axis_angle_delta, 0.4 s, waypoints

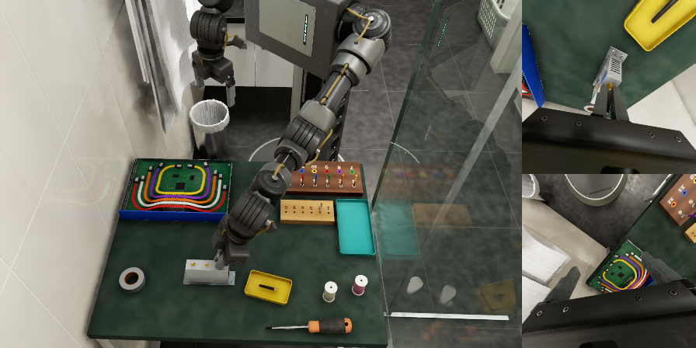R 456 12 236, 0 0 -100, 0 100 0, 110. L 778 331 90, 31 -25 -92, 62 78 0, 8. Camera 1112 762 1077, -47 -42 -77, -66 75 0

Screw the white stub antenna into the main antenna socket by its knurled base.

right position: 0.0 0.0 0.0
left position: 0.0 0.0 -0.1; rotation: 0.00 0.01 -1.00 20.4; gripper: 0.0
